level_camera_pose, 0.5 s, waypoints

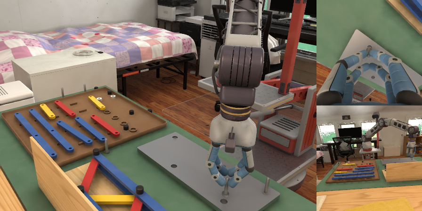R 156 432 573, 0 100 0, -97 0 25, 3, tips 18 -10 146, 18 9 146, -18 6 146, -18 -6 145. Base. Camera 508, 0 42 91, 100 -1 0
R539608393500600500403500525003t500500500i500500500m500500500r500500500 B500500500

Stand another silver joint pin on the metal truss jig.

R539611394500600500403500525000t500507498i500489495m500491496r500509496
